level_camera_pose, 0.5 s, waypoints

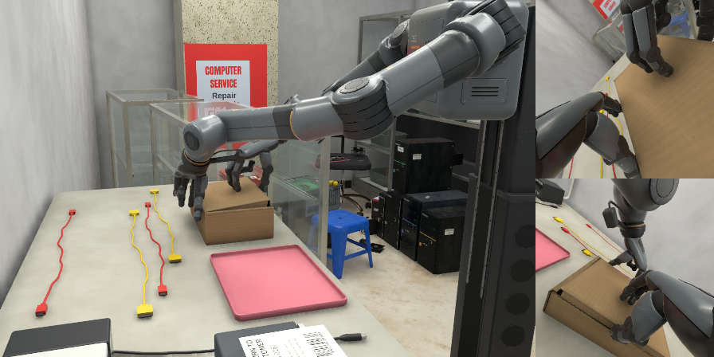R -45 319 1171, -11 99 -4, -96 -12 -26, 47, tips 17 16 124, 26 77 125, 6 80 124, -13 40 64. L -183 358 1107, -13 99 -5, 36 1 -93, 96, tips 18 13 122, 29 -104 124, 6 -107 125, -13 -40 67. Base. Camera 419, 0 25 97, 100 0 0
R489580543489599496404488474047t500500500i500500500m500500500r500500500 L454590527487599495536501407096t500500500i500500500m500500500r500500500 B500500500

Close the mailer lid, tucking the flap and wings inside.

R488582545513599503404514475043t500501500m500497501r500500503 L454590527486599495536501407096t502499501i500496499
